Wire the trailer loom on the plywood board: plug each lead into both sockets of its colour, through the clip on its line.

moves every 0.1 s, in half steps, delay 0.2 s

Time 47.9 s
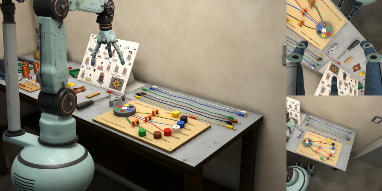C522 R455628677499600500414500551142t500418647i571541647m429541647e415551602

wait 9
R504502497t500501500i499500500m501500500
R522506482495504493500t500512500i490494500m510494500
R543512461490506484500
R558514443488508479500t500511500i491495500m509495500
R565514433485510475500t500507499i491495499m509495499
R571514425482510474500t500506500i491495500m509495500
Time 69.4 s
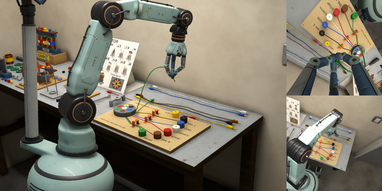C522 R532635645487599495411490545004t500495645i511504647m488505646e467561601

R528514600485518468500
R505554610479518468500
R483584612474516468500
R466594599477518467500
R455586574481520466500
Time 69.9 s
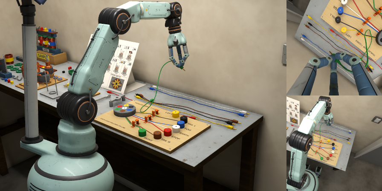C522 R541637672517596480422526557004t500495645i511504647m488505646e472570617

R441558523485522472500
R427532473490528481500
R416514429496532490500
R415508407495534496500
R425528407493534497500
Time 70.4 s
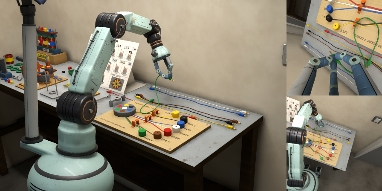C522 R525653679533585460445552566004t500495645i511504647m488505646e467577632

R440554419491528496500
R450568426489518495500
R455568425488510493500t500506497i483494491m516493491
R450552421488498493500
R444534415487486495500
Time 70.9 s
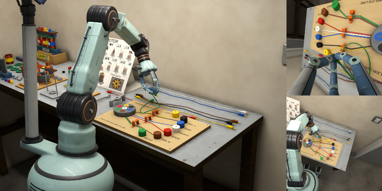C522 R507665656527580446465560572004t500495645i511504647m488505646e460568623

R443522412489478495500
R445522411491474496500
R457524420491472496500
R470528430493472497500
R486532445494472498500
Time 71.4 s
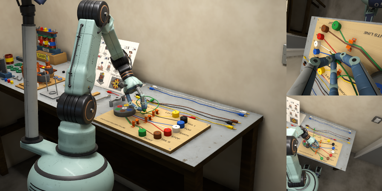C522 R493674630544571445457570557004t500495645i511504647m488504646e451560613

R498530458494476498500
R502524473496484498500
R502516484499490502500
R501506492499494502500
R501502498500498500500
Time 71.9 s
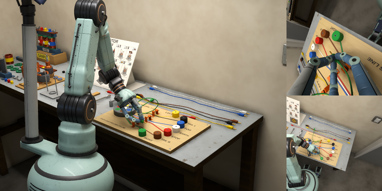C522 R492681620555569452448573545004t500495645i511504647m488504646e450560612

hold
hold
hold
R503508499491500490500
R503518499484500481500
R499524502488500487500
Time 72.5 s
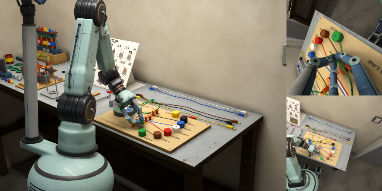C522 R492681620555569453447573545004t500495645i511504647m488504646e450560612

R498522499495500496500
R501512498
R500504500
hold
hold
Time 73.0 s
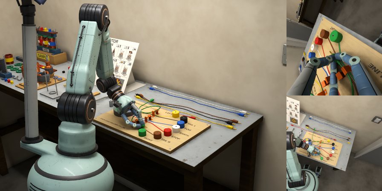C522 R492686619561559448455580538004t500495645i511504647m488504646e451566624

hold
hold
hold
hold
R507500494
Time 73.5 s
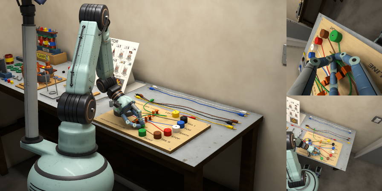C522 R492686619561560448454580538004t500495645i511504647m488504646e451566624

R513500490
R521500491502494501500
R528500494504490502500
R528496496503490503500
R527490498
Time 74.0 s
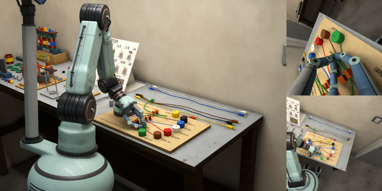C522 R495686618562560449453580538004t500495645i511504647m488504646e452566622

R531486493503500503500
R539484483506508507500
R545480469510518513500
R546476456513524516500
R541470437512522518500m516494491
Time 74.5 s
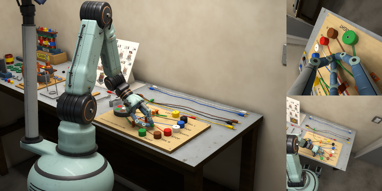C522 R504684616560564453450577540004t500495645i511504647m488504646e455562615

R539462421513520520500
R532454405515518521500
R528446393516514519500
R525446389516508513500
R523446391516506509500
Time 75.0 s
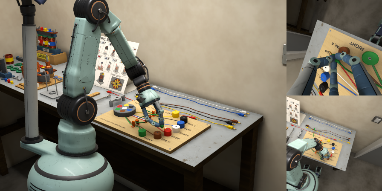C522 R515674594534582453446558561004t500495645i511504647m488505646e448553591

R509454415513500510500
R494462446511492515500
R471478497514480525500
R450490542518472535500i483492490
R438496568527468541500
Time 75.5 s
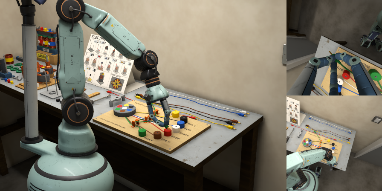C522 R517662573524591465441542569004t500496645i511505647m488505646e435551585

R437502576535466547500
R442510574544470557500
R454518572551476566500
R475532557552488575500
R491544539548496578500
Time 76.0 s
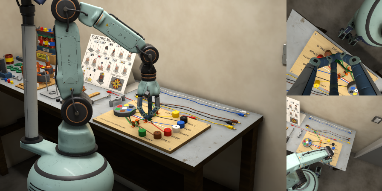C522 R501662590491599496416494554003t500496645i511504647m488505646e435551586

R500550522536500560500
R501546509521502534500
R495534502508502516500
R497520501
R499510502
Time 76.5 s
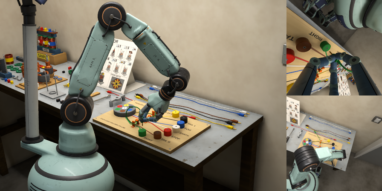C522 R497672601440575528434434536003t500496645i511504647m488505646e475561588

hold
hold
hold
hold
R500504500501500498500
R502506501
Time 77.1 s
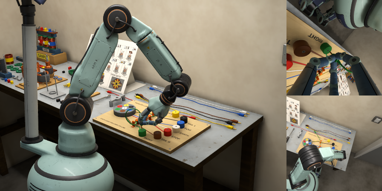C522 R496674601439574529436432536003t500496645i511504647m488505646e478562588

R500508500501500498500
R500510500
R500512500
R500512500
R500510500
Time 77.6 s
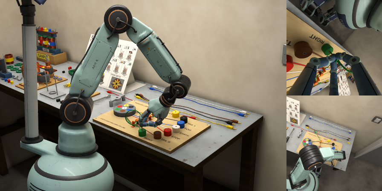C522 R496677601440574529435433536003t500496645i511504647m488505646e479563588

R500512500
R499514502
R499512502t500505498i482494490m515493492
hold
R498506499
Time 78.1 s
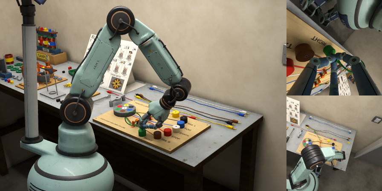C522 R497679601440574529435433536003t500496644i511505647m488506646e481564588

hold
R497506501498500499500
hold
hold
R500500500t500502499i489495494m509495495
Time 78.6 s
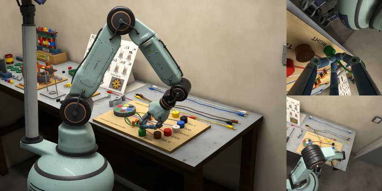C522 R497679601440574529435433536003t500497645i510505647m488506647e481564588

R498494499498500495500t500501500i498499499m502499499
R496490500493498486500t500499500i501501500m499501500
R494484504488498476500t500497500i503503500m497503500
R491480505486500466500t500490500i506505500m494505500
R489480506482500460500t500486500i507506499m493506499
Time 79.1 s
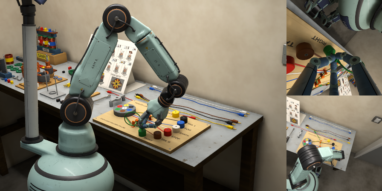C522 R496678601448582524428442539007t500494645i512505647m486506647e473560589

R489482506479500455500t500487501i504503500m496503500
R491484507479500455500t500494501i501501500m501500500
R491490507483500463500
R493494506486498471500
R497496503492500482500
